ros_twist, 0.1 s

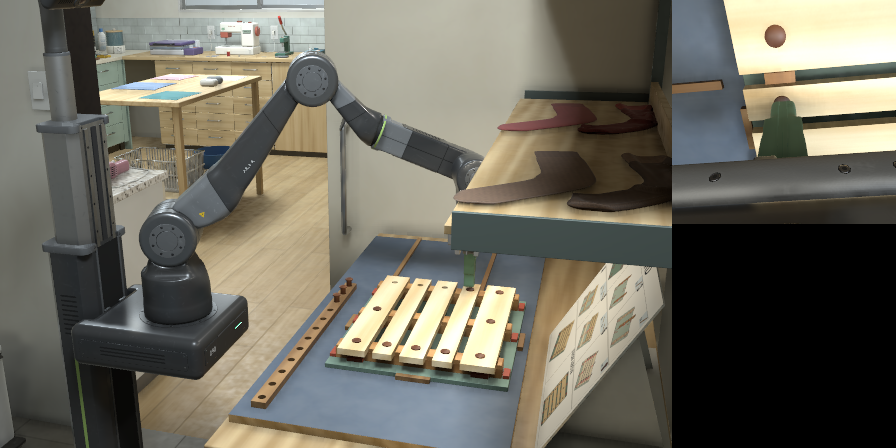R 664 132 76, 0 0 -100, -1 -100 0, 0. Base. Camera 858 -1387 685, -29 91 -30, 96 30 -2

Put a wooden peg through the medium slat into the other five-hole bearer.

twist: {linear: {x: -0.170, y: -0.047, z: 0.006}, angular: {x: 0.00, y: 0.00, z: 0.00}}
gripper: {position: 0.027}
cmd_vel: {linear: {x: 0.000, y: 0.000}, angular: {z: 0.00}}
